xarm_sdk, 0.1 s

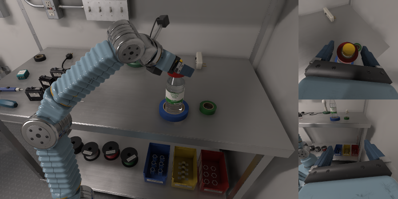R 242 -292 971, 65 73 -21, 76 -63 17, 94. L 509 225 1095, 81 5 -58, 6 -100 0, 83. Camera 156 -131 1382, 42 63 -65, 82 -57 -3
right.set_servo_cartesian([241.8, -292.2, 971.1, 140.9, -74.5, 88.4])
right.set_gripper_position(850)
left.set_servo_cartesian([508.6, 224.7, 1095.0, -179.6, -54.6, 2.9])
left.set_gripper_position(751)

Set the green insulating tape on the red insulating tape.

right.set_servo_cartesian([241.9, -292.2, 971.1, 140.7, -74.5, 88.5])
left.set_servo_cartesian([497.3, 224.6, 1095.6, -179.6, -54.6, 2.9])
